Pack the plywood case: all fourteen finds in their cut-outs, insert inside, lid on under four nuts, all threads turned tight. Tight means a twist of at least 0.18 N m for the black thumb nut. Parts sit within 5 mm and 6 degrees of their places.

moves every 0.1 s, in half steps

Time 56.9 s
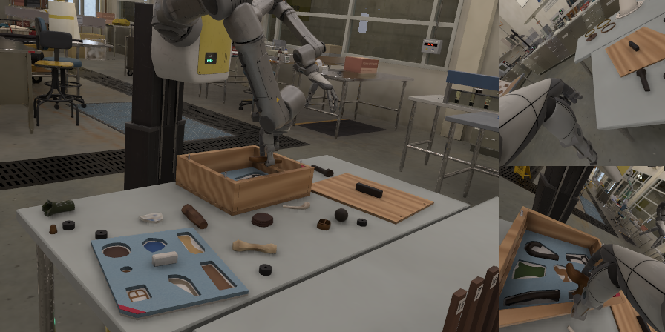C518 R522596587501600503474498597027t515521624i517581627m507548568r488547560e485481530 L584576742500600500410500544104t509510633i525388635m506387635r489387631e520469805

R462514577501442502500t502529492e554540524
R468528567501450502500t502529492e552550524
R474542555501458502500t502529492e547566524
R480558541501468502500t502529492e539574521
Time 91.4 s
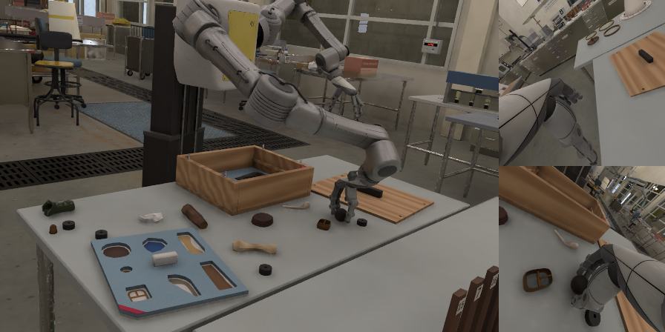C518 R582623561499600502462498593039t514523634i526578636m506579636r489544571e518540522 L606576721500600500410500544104t509510633i525388635m506387635r489387631e541469783

Rt501504500i500494500m500494500
Rt500501500i500498500m500494500
Ri499497499m500499499
Rt501514497i499491498m500494498r500500499
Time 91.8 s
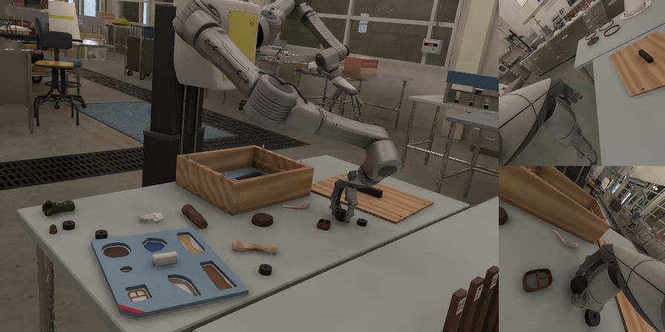C518 R582623561499600502462498593034t514524635i526575636m506574636r489544571e518540522 L606576721500600500410500544104t509510633i525388635m506387635r489387631e541469783

Rt503528492i498486496m500489495r500500497
Rt504537487i498482495m500484494
Rt504535487i497482494r500500497
Rt504535487i497480494m499484494r500500497
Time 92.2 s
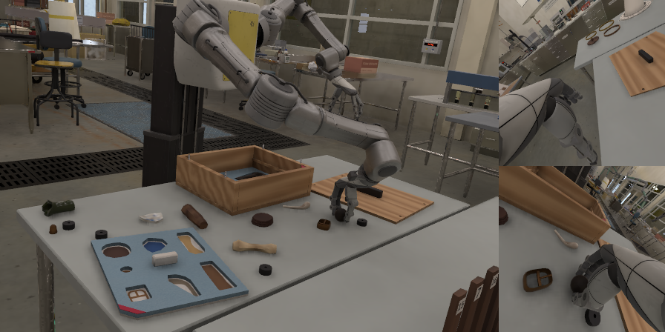C518 R582623561499600502462498593031t515526634i526574636m507573635r489544568e518540522 L606576721500600500410500544104t509510633i525388635m506387635r489387631e541469783

Rt503535488r500500497
Rt503535488r500500497
R497496499t503535488r500501497
R497488499t503535487r500501497
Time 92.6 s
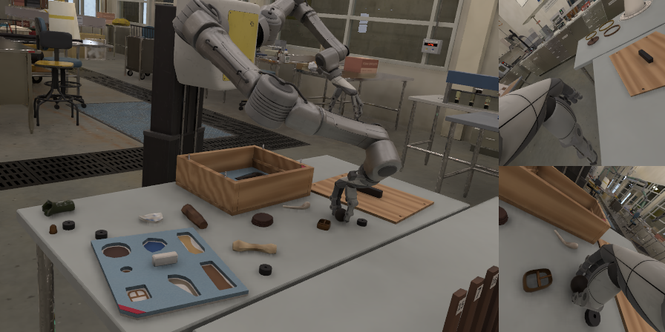C518 R582623561499600502462498593031t515526634i526574636m506573635r489544564e518540522 L606576721500600500410500544104t509510633i525388635m506387635r489387631e541469783

R498476501t503535487r500501497
R496460502t503535487
R493446503t503535487r500501498
R485430514500496500500t503535487e496462478
